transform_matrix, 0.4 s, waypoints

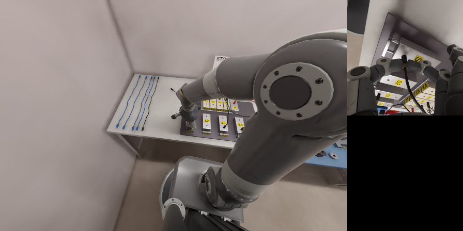R 396 149 897, 11 -14 -98, 87 49 3, 5, tips 0 -16 158, 30 95 177, 0 12 161, -30 95 176. Base. Head 13 57. Camera 7 171 1547, 53 12 -84, 22 -98 0
matrix: -0.482 0.869 0.111 0.396 0.858 0.494 -0.141 0.149 -0.178 0.028 -0.984 0.897; gripper: 0.005; thumb: 0.000 -0.016 0.158; index: 0.030 0.095 0.177; middle: 0.000 0.012 0.161; ring: -0.030 0.095 0.176
base: 0.000 0.000 0.000
head: 0.220 0.997

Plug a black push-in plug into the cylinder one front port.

matrix: -0.481 0.870 0.110 0.396 0.858 0.493 -0.142 0.149 -0.178 0.026 -0.984 0.890; gripper: 0.000; thumb: 0.000 0.003 0.146; index: 0.030 0.094 0.177; middle: 0.000 -0.016 0.140; ring: -0.030 0.094 0.176
base: 0.000 0.000 -0.001
